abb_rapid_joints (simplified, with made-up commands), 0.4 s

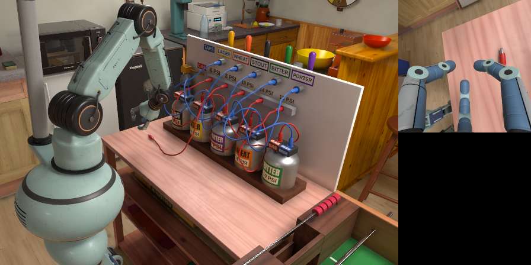R joints -18 41 115 72 42 0, 374 303 133, -15 64 -75, 64 -52 -57, 35, tips 0 -26 147, 22 13 147, -22 13 147. Torso joints 311. Base. Camera -334 -948 844, 57 67 -47, 77 -64 3
MoveAbsJ [-18.2,40.7,114.8,72.5,42.0,-0.5], v10, fine, tool0;
g_MoveTo 35.4;
Set_thumb [0.0,-25.5,146.6];
Set_index [22.3,12.9,146.7];
Set_middle [-22.2,13.1,146.6];
Set_torso [310.6];
Set_base [0.0,0.0,0.0];

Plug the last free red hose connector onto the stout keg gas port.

MoveAbsJ [-16.5,46.8,112.9,83.2,43.0,4.4], v150, fine, tool0;
g_MoveTo 35.0;
Set_index [22.4,12.9,146.0];
Set_middle [-21.8,12.2,146.1];
Set_base [0.2,0.0,0.0];
